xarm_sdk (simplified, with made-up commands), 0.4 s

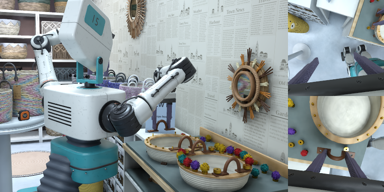R 479 -20 911, 1 0 -100, -93 37 -1, 65. L 327 296 1156, 0 0 -100, 0 -100 0, 128. Base. Camera -646 -1027 1274, 70 70 -14, 71 -70 2
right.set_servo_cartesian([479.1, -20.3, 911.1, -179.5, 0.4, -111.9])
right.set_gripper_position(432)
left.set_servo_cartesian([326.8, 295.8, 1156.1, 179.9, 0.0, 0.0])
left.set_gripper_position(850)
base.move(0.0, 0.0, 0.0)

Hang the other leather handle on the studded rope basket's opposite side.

right.set_servo_cartesian([442.9, -71.4, 947.4, -180.2, -0.1, -114.0])
right.set_gripper_position(367)
left.set_servo_cartesian([326.8, 295.8, 1156.0, 180.0, 0.0, 0.0])
